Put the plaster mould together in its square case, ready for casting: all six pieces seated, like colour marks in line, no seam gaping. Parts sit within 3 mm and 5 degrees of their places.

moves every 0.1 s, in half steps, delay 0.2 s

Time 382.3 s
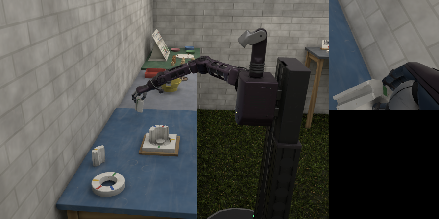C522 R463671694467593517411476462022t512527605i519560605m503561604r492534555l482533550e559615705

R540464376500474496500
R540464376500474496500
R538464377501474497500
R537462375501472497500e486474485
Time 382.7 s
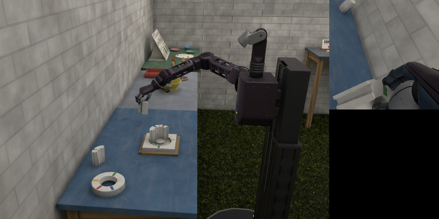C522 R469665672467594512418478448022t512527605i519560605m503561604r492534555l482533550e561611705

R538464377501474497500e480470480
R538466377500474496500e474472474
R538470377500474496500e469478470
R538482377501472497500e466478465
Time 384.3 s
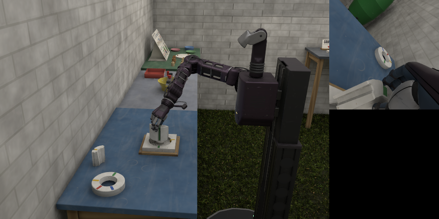C522 R491672599470595496456483412022t512527605i519560605m503561604r492534555l482533550e537612680

hold
hold
hold
R500500504501500502500
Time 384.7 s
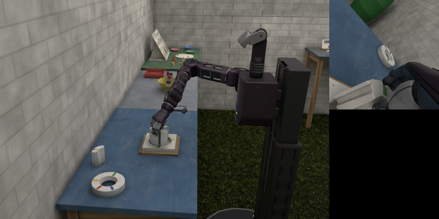C522 R491675599470595496456483412022t512527605i519560605m503561604r492534555l482533550e537615680

R501502509
R502506511501498502500
R501508509
R499512503
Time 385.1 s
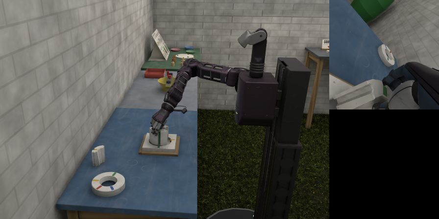C522 R491676601469595496457483411022t512527605i519560605m503561604r492534555l482533550e538616681

R502514499
R503512498
R502512499
hold
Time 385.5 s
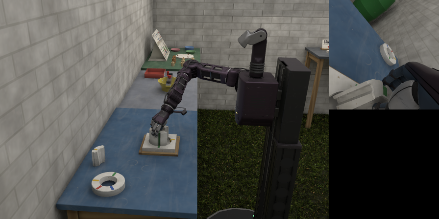C522 R491678601469595496457483411022t512527605i519560605m503561604r492534555l482533550e538618682

hold
hold
Rt500509498i500496499m500496499
Rt501500500i500499500m500499500
Rt500498500i500502500m500502500
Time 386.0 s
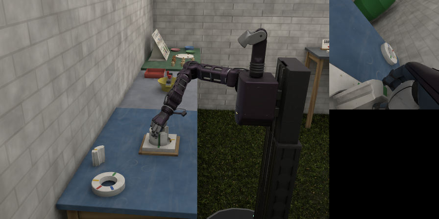C522 R491679601469595496457483411022t512526605i519560605m503561604r492534555l482533550e538619682

R503500498t500496499i500505500m500504500
Rt500485499i500512500m500511500
R502498499t500485499m501510501
R501484497t500489499i501504500m502505500
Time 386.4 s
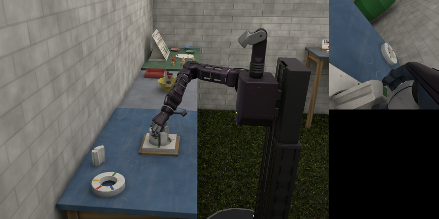C522 R491679601469595496457483411032t513521605i519565605m503566605r492534555l482533550e538619682

R501468497i501497500m502497500
R501450497t500500499
R502442499t500501500e506446498
R503448498
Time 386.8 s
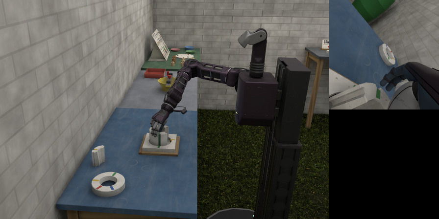C522 R491673601469595496457483411046t513510604i520568605m505569605r492534555l482533550e538614682

R503462498
R501480497
hold
hold
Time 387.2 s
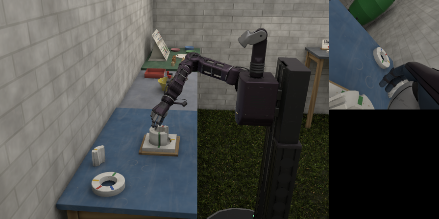C522 R491665601469595496457483411044t513511604i520567605m505567605r492534555l482533550e539607682

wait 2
B500500501
B501502506
B502506516
B504511528
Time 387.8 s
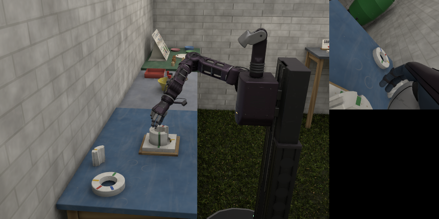C522 R491665600469595496458483411044t513511604i520567605m505567605r492534555l482533550e538607681

B506515539
B507519549
B508522558
B509525566
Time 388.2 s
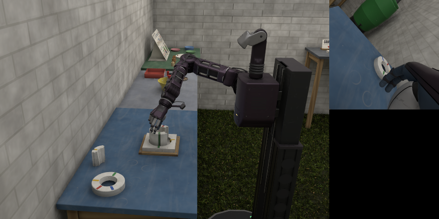C522 R489665581470595493468483407044t513511604i520567605m505567605r492534555l482533550e527607666

B510528572
B510530575
B510531578
R504498500 B510530580
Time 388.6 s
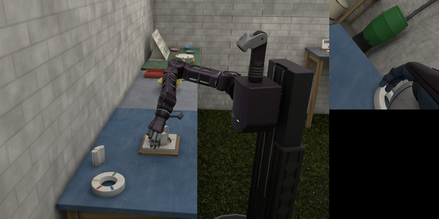C522 R490665543472595487488483402044t513511604i520567605m505567605r492534555l482533550e510607634

B510530579
B510529576
B509528571
B508525565
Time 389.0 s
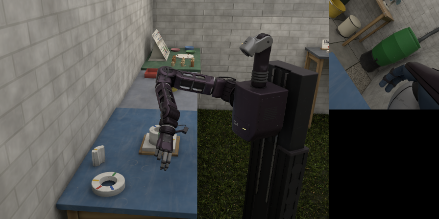C522 R502665503476595481511483402044t513511604i520567605m505567605r492534555l482533550e500606596

B508522558
B507519549
B505515538
B504510527
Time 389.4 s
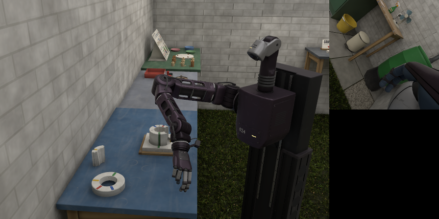C522 R518665472480595477529483406044t513511604i520567605m505567605r492534555l482533550e498606567

B503505516
hold
hold
hold
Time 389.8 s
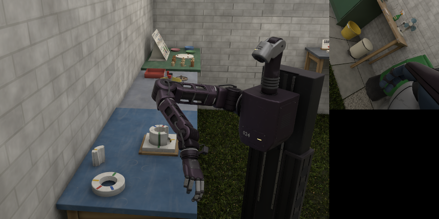C522 R522665466481595476533483407044t513511604i520567605m505567605r492534555l482533550e498606557

hold
hold
R492500510502508499500
R478500526501518497500
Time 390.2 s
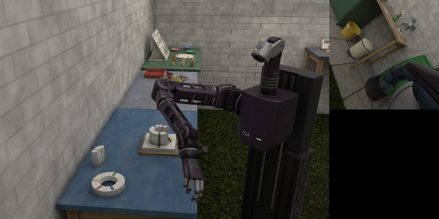C522 R522665466481595476533483407044t513511604i520567605m505567605r492534555l482533550e498607558

R461500543502530496500
R446502557504540495500
R434504568507550493500
R428504574506554491500e497502566
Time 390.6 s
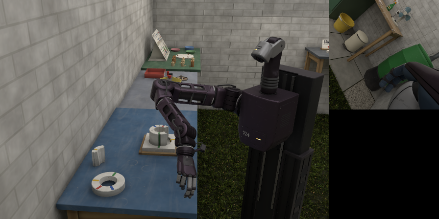C522 R514666475480596481513484402044t513511604i520567605m505567605r492534555l482533550e496609567

R426504578506556491500
R424504579507556493500
R423502577507558493500
R422502578506558491500
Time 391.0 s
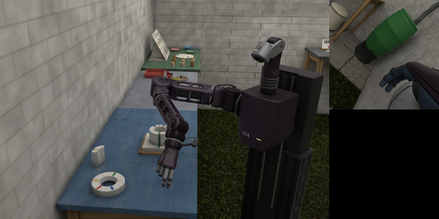C522 R498667492481598494473489404044t513511604i520567605m505567605r492534555l482533550e496611580

R422502578506556491500e508500550
R423504580507556493500e508498540
R423504577507558493500e507500538
R422504578506558491500e508502535
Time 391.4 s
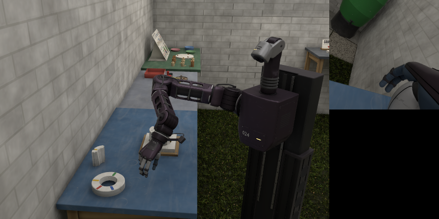C522 R481668509487599505436495423044t513511604i520567605m505567605r492534555l482533550e497611591

R423504580502556492500
R423504580497556492500
R423504580496556493500
R423502580496556493500
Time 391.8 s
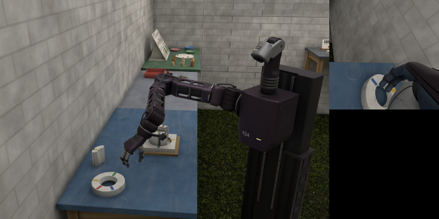C522 R464669526497600509410502456044t513511604i520567605m505567605r492534555l482533550e499613599

R422502582495558492500e505502516
R422504582493558493500e503498508
R422504582494556494500e499506503
R424502581496556493500e495510492
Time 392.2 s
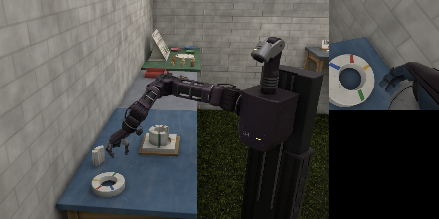C522 R448670543507600504400507496044t513511604i520567605m505567605r492534555l482533550e500614602

R424504581495556492500e493504481
R424504579496556493500
R428502574495552496500
R440504562497544495500
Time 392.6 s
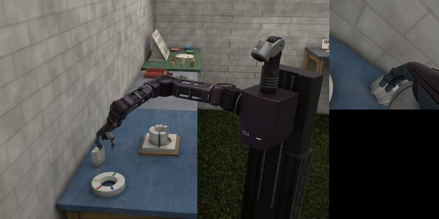C522 R432671561513599496408514536044t513511604i520567605m505567605r492534555l482533550e499615599

R462512541498530497500
R480520520499516498500
R493514507500506500500
hold
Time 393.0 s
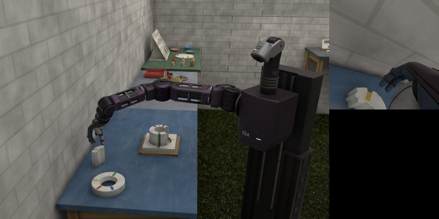C522 R422674570515598490419518556044t513511604i520567605m505567605r492534555l482533550e497618591

hold
R503498498
R502500499
R504510500
R504520500501500502500
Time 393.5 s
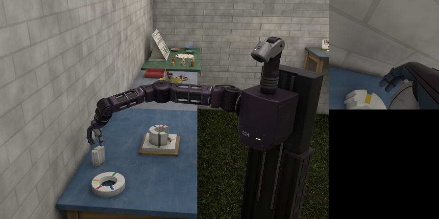C522 R422674570515598490420518557044t513511604i520567605m505567605r492534555l482533550e497618590

R504528500
R504532500
R504528500
R504522500
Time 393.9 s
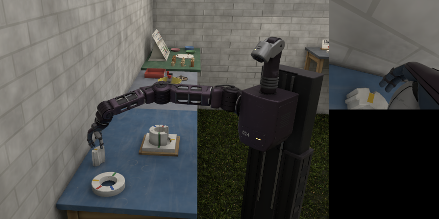C522 R422679570514599490420517557044t513511604i520567605m505567605r492534555l482533550e497621590

R504510500
R504502500
hold
hold
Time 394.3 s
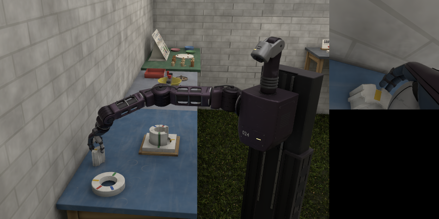C522 R422683570514599490420517557044t513511604i520567605m505567605r492534555l482533550e497622590

Rt502512501i498496501m498496502
Rt501512501i499495501m498494500
Rt502517498i499492499m498492498
Rt502518497i500491499m500491498
Rt502518496i500491499m500492498
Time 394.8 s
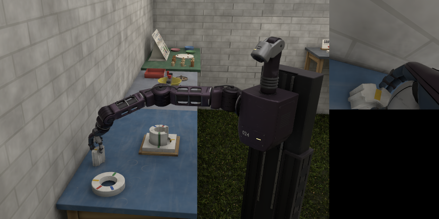C522 R422683570514599490420517557024t514524604i519561605m503561604r492534555l482533550e497622590

Rt501517495i500492498m500493498
Rt500517495i500491498m500492497
Rt499518495
hold
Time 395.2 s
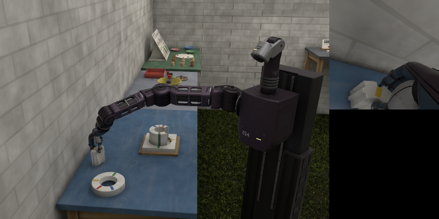C522 R422683570514599490420517557021t515527605i520561605m502559604r492534555l482533550e497622590

Rt499518494
hold
hold
R502486499
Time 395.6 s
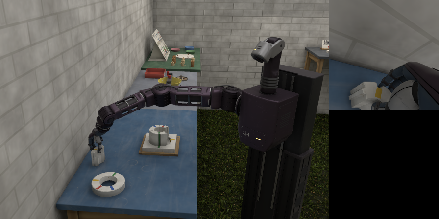C522 R422683570514599490420517557021t514527605i520561605m502560604r492534555l482533550e497622590

R502472499
R504452500
R504434500e506468510
R504420500e503462505
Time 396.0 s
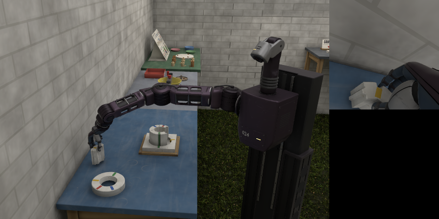C522 R422679570514599490420517557021t513527605i520561605m502560604r492534555l482533550e497620591

R503416501e507462503
R503424501e506462498
R503434501e504466495
R504450500e502478496
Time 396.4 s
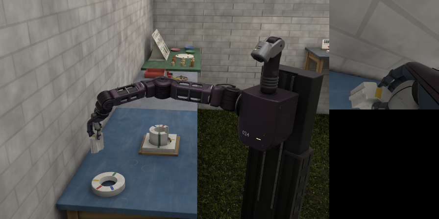C522 R422663570514599490420517557021t513527605i520561605m502560604r492534555l482533550e497612592

R504468500e503486498
R503482498e503492498
Re501496497
hold
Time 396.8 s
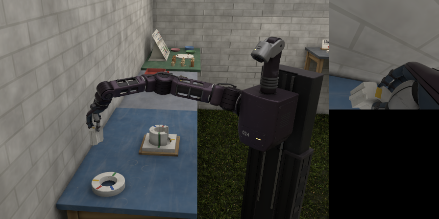C522 R423655571514599490420517557021t513527605i520561605m502560604r492534555l482533550e498608591

R503498501
hold
R503492501
R504480500e501482502
R504466500e501466502
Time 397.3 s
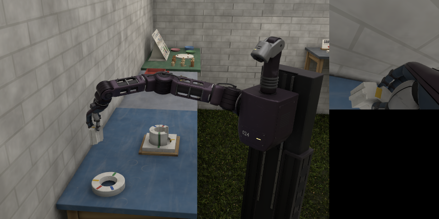C522 R422655571514599490420517557021t513527605i520561605m502560604r492534555l482533550e498608591

R504456500e501456502
R504448500e500454500
R502440499e500450500
R502438499e502448499
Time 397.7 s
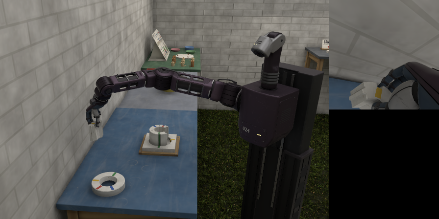C522 R423648570514599490420517557021t513527605i520561605m502560604r492534555l482533550e498600591

R504446500e500452500
R504452500e501454502
R503452501e501454502
R503450501e500454500
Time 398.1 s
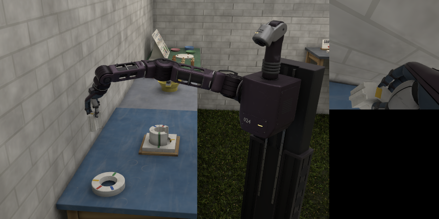C522 R423636570514599490420517557021t513527605i520561605m502560604r492534555l482533550e498589591

R504448500e500454500
R504452500e501454502
R503452498e500454500
R503450498e500454500
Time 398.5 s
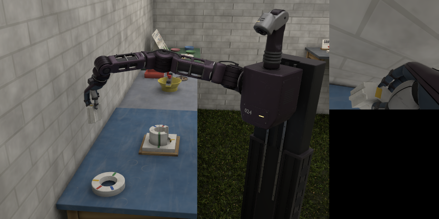C522 R423626571514599490420517557021t513527605i520561605m502560604r492534555l482533550e498579591

R504450500e500454500
R503450501e501454502
R503456501e501456502
R504466500e499460503
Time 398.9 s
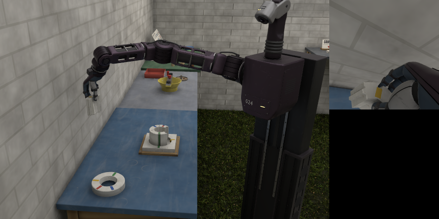C522 R423617570514599490420517557021t513527605i520561605m502560604r492534555l482533550e498569591

R504478500e501476502
Re503490501
hold
hold
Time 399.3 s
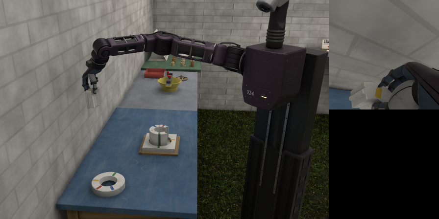C522 R423611571514599490420517557021t513527605i520561605m502560604r492534555l482533550e498564591

hold
B499499500
B495495500
B488488500
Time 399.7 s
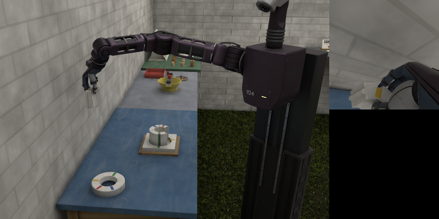C522 R422611570514599490420517557021t513527605i520561605m502560604r492534555l482533550e498563591

B479479500
R505496508498500501500 B471471500
R505496508 B464464499
B459460499
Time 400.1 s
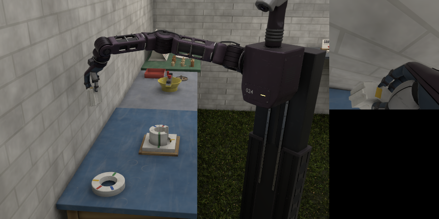C522 R424611581514599490420517557021t513527605i520561605m502560604r492534555l482533550e499563603

B455456500
B454454500
B453453499
B455456499
